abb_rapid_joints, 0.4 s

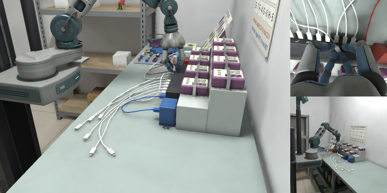R joints -67 48 32 93 2 47 -38, 565 295 896, 15 2 -99, 57 82 10, 20, tips 0 -28 157, 26 0 157, 0 11 157, -11 0 157. Torso joints 571. Base. Camera 743 -795 1276, -26 86 -44, 96 28 -1
MoveAbsJ [-67.4,48.3,31.7,92.6,2.4,47.3,-37.7], vmax, fine, tool0;
g_MoveTo 19.7;
Set_thumb [0.0,-28.1,156.7];
Set_index [26.4,0.0,157.4];
Set_middle [0.0,10.7,157.0];
Set_ring [-10.7,0.0,157.5];
Set_torso [571.0];
Set_base [0.0,0.0,0.0];

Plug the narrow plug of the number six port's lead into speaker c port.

MoveAbsJ [-65.6,47.7,31.5,93.5,-0.4,45.5,-47.8], vmax, fine, tool0;
g_MoveTo 15.3;
Set_thumb [0.0,-27.1,157.6];
Set_index [26.0,0.0,157.3];
Set_middle [0.0,7.8,155.8];
Set_ring [-7.9,0.0,156.6];
